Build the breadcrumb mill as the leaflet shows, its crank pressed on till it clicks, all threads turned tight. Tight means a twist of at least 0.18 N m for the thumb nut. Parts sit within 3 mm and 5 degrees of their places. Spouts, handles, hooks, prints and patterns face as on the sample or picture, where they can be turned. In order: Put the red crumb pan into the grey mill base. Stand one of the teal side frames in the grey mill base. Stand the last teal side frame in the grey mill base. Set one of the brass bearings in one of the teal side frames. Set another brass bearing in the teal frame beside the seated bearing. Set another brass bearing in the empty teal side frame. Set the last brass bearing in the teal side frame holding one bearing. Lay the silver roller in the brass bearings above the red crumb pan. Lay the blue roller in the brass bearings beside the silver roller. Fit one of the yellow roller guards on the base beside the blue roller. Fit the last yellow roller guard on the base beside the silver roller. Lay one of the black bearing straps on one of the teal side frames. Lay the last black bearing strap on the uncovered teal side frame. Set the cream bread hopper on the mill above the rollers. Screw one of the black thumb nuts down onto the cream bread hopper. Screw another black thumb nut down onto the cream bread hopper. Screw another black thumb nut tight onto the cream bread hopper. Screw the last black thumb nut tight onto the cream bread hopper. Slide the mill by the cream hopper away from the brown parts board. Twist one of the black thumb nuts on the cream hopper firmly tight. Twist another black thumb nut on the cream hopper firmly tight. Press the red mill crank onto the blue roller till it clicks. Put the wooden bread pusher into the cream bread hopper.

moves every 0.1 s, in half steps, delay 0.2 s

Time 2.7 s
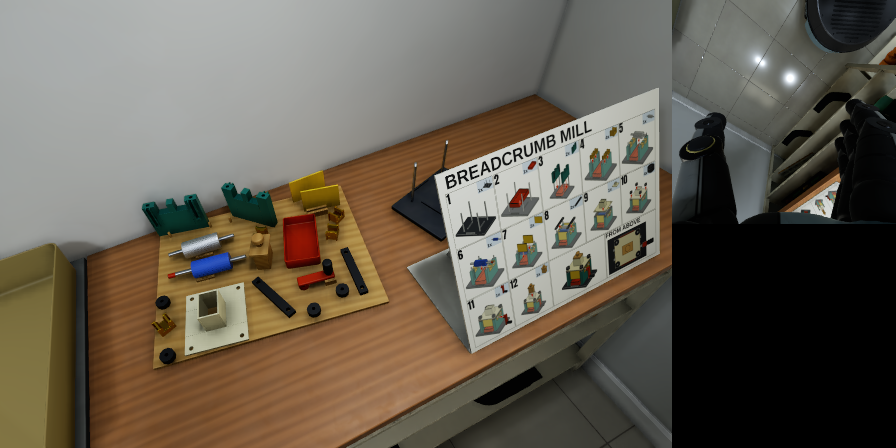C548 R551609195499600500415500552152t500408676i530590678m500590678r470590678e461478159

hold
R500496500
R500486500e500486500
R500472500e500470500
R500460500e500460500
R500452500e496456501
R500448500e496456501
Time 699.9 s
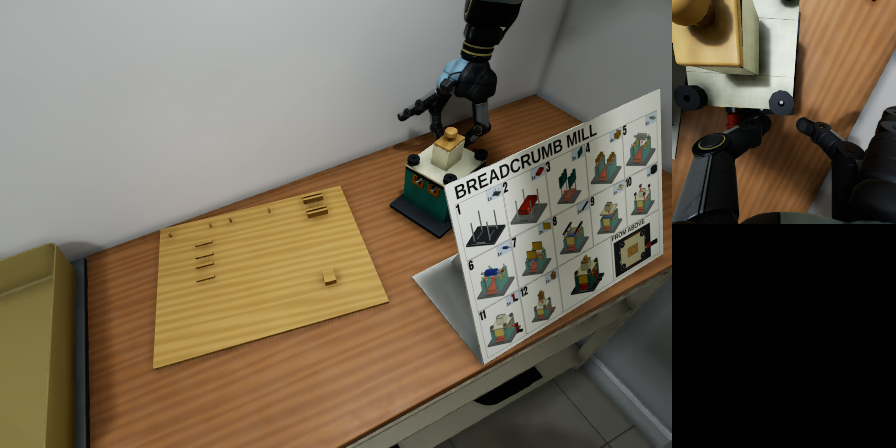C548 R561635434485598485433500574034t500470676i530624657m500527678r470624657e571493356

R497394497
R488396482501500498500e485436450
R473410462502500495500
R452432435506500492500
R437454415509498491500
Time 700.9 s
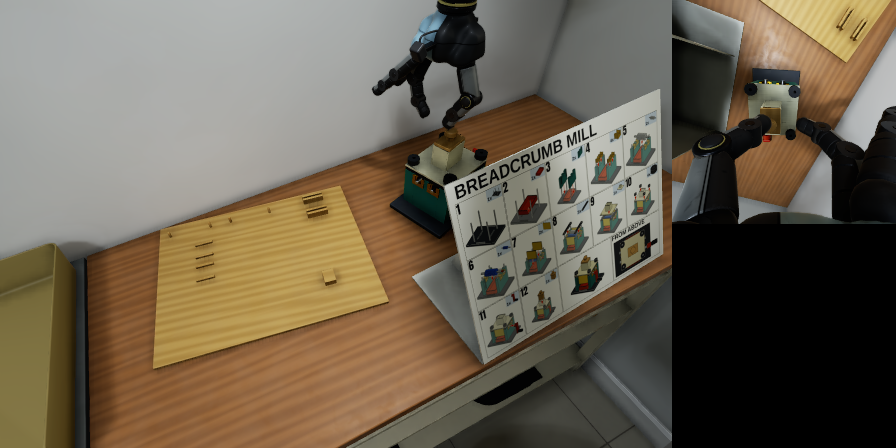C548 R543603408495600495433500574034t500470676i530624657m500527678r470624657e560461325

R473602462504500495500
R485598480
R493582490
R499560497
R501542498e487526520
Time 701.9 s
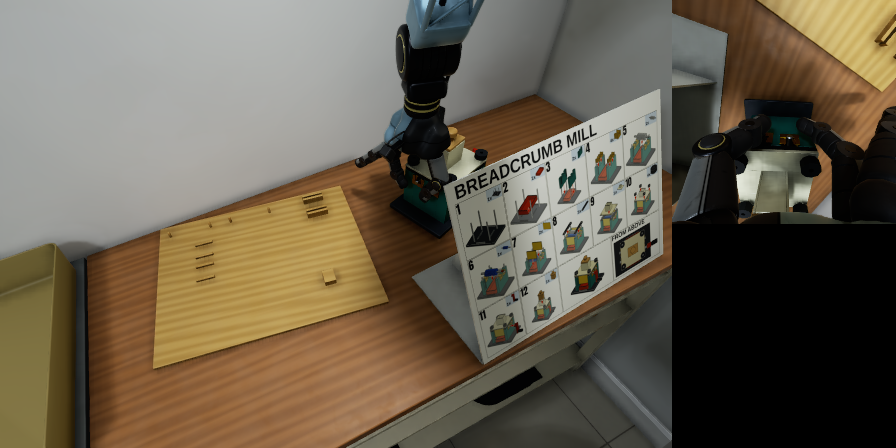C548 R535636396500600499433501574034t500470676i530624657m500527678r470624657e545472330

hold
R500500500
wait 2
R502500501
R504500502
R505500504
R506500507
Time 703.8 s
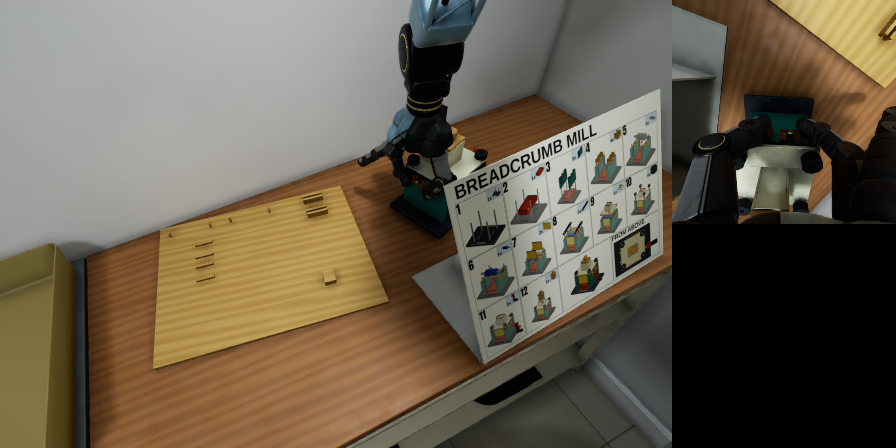C548 R536635397500600498433501574034t500470676i530624657m500527678r470624657e546472330

R501424498
R502416501
R502412505500500500500
R508414512
R518418523
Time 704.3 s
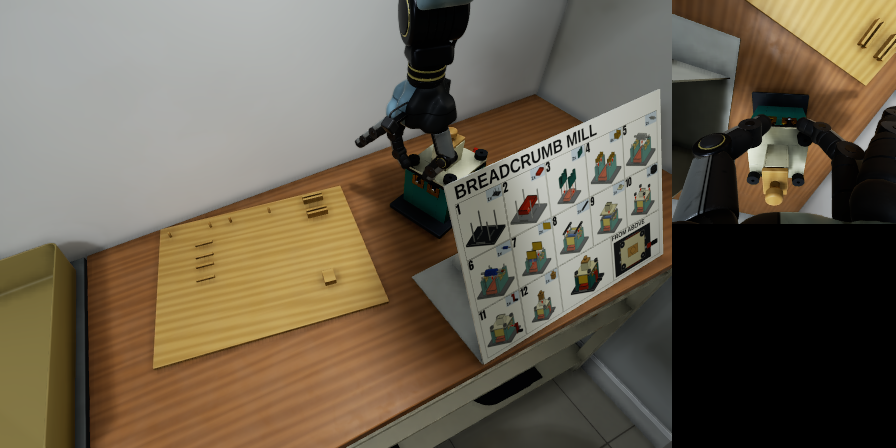C548 R535618396500600499433501574034t500470676i530624657m500527678r470624657e550461320

R527424534
R530436537
R528446536
R524460530
R516470522501500498500
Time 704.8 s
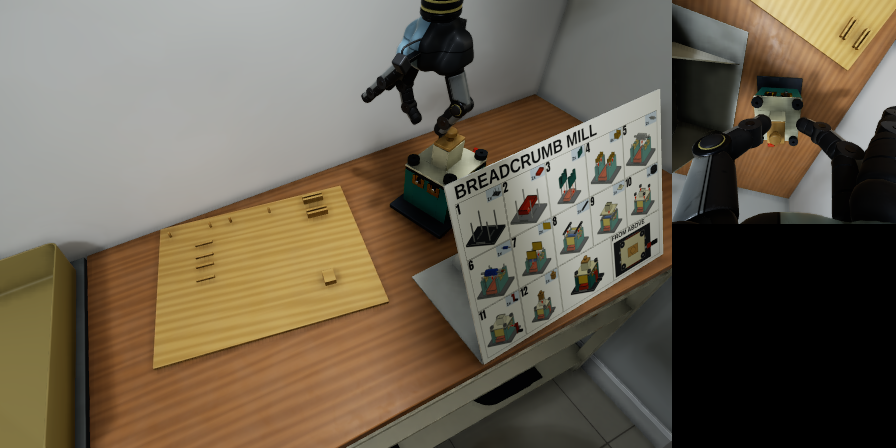C548 R540599403500600499433501574034t500470676i530624657m500527678r470624657e555456316

R510480513
R506488507
R505496504
hold
hold
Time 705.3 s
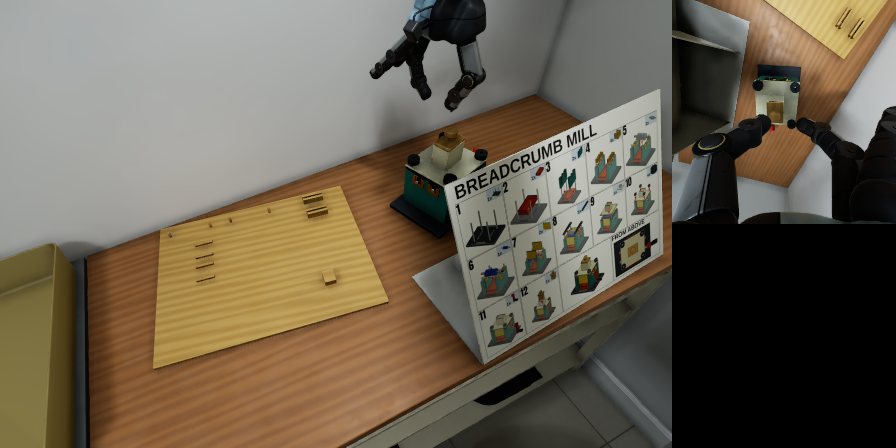C548 R544591408501600499432501574034t500470676i530624657m500527678r470624657e558455315

hold
hold
hold
hold
hold
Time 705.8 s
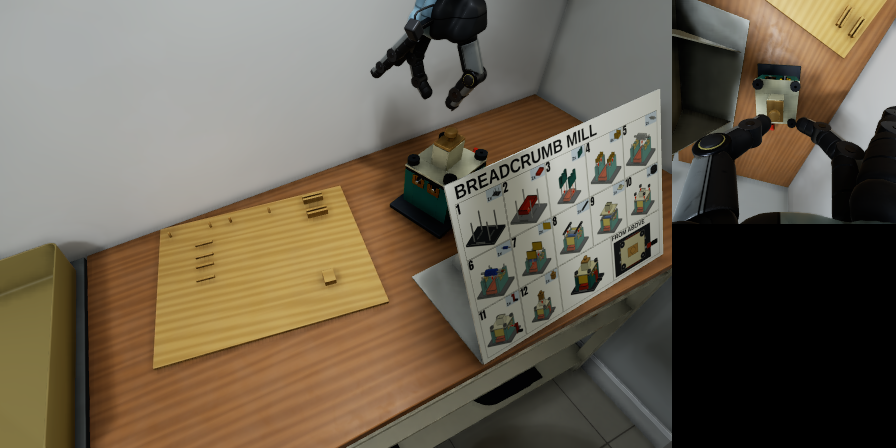C548 R544591408501600499433501574034t500470676i530624657m500527678r470624657e558455316

hold
hold
hold
hold
hold
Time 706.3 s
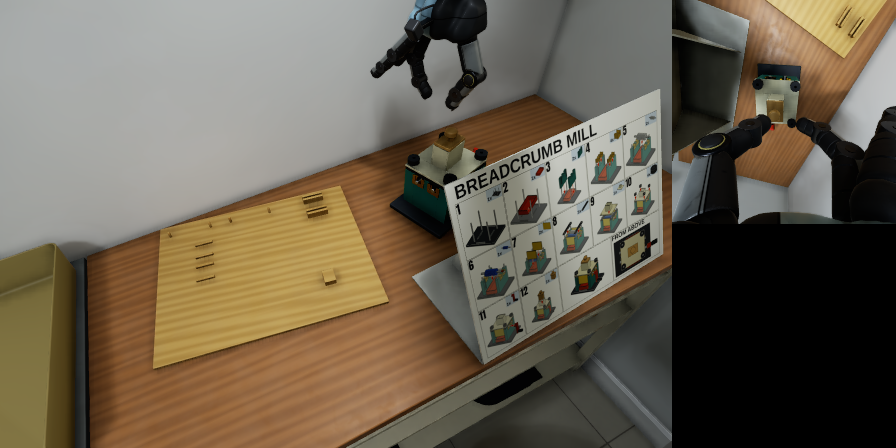C548 R544591408501600499433501574034t500470676i530624657m500527678r470624657e558455316

done
